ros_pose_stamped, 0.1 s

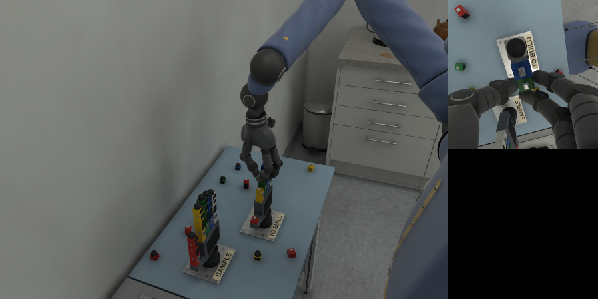R 594 -75 228, -7 -2 -100, -98 18 7, 9, tips 0 -18 175, 15 22 178, -15 4 176. Base. Camera 176 768 941, 45 -70 -55, -85 -52 -4
pose: {position: {x: 0.5942, y: -0.0749, z: 0.2280}, orientation: {x: 0.640, y: -0.767, z: -0.014, w: 0.035}}
gripper: {position: 0.0087}
thumb: {thumb_x: 0.0000, thumb_y: -0.0183, thumb_z: 0.1749}
index: {index_x: 0.0152, index_y: 0.0219, index_z: 0.1782}
middle: {middle_x: -0.0152, middle_y: 0.0039, middle_z: 0.1757}
base: {forward: 0.0000, left: 0.0000, turn_left: 0.000}

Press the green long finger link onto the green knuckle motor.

pose: {position: {x: 0.5992, y: -0.0727, z: 0.2478}, orientation: {x: 0.617, y: -0.786, z: -0.011, w: 0.035}}
gripper: {position: 0.0143}
thumb: {thumb_x: 0.0000, thumb_y: -0.0213, thumb_z: 0.1749}
index: {index_x: 0.0152, index_y: 0.0258, index_z: 0.1782}
middle: {middle_x: -0.0152, middle_y: 0.0072, middle_z: 0.1757}
